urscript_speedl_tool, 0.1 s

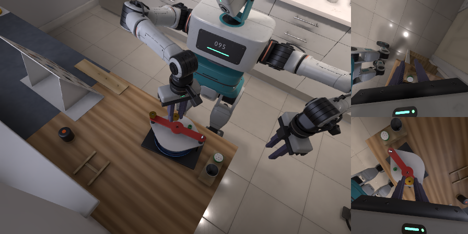R 52 624 400, 0 100 0, -93 0 -36, 29. L 410 650 284, 0 100 0, 0 0 -100, 34. Base. Camera 1647, 7 84 54, 100 -8 0

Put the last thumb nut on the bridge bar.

speedl(in_tool([0.000, 0.000, 0.000, 0.00, 0.00, 0.00]), a=5) # right
rq_move(254) # right
speedl(in_tool([0.000, 0.000, 0.000, 0.00, 0.00, 0.00]), a=5) # left
rq_move(188) # left
set_base([0.000, 0.000, 0.53])
